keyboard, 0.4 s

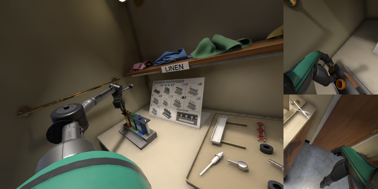R 372 347 -166, 0 100 0, 91 0 41, 96, tips 15 -12 123, 21 106 124, 4 106 125, -13 107 122, -28 104 102. L -221 295 747, 2 100 -1, 44 -2 -90, 32, tips 15 -23 124, 23 -70 125, 6 -70 125, -10 -41 59, -22 -40 53. Base. Head 67 9. Camera 441, -8 27 96, 96 27 0

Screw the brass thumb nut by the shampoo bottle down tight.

L> a1 w1 q27 x9 thumb 0 -5 0 index 0 3 0 middle 0 5 0 ring 0 1 4 little 1 1 5
